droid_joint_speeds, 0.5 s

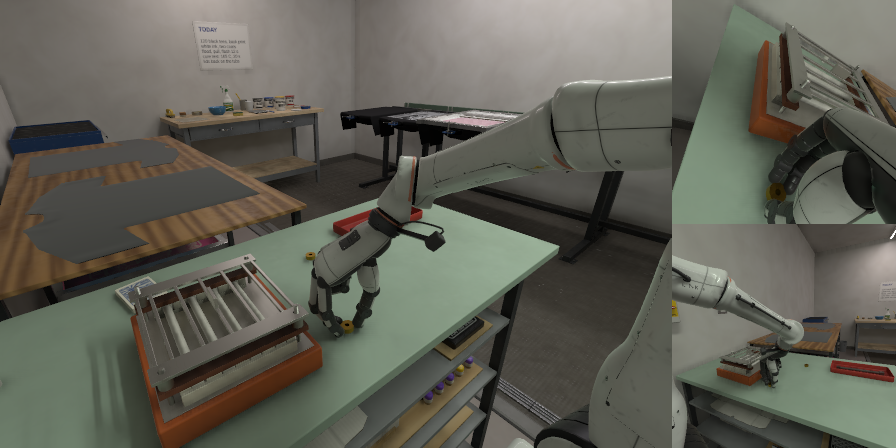R joints 13 -7 124 20 73 -119, 465 39 22, 0 -2 -100, 41 91 -2, 17, tips 22 45 176, 34 84 178, 8 81 178, -14 57 90, -30 56 81. Torso joints 351. Base. Camera 57 355 468, 73 -53 -42, -60 -80 -2

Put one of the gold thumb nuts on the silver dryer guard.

[0.00, -0.04, -0.05, -0.06, 0.08, 0.04, 0.99, 0.000, 0.002, 0.000, 0.000, 0.000, 0.000, 0.000, 0.000, 0.000, 0.000, 0.002, -0.011, -0.001, 0.003, -0.009, 0.000, 0.000, 0.000, 0.000]
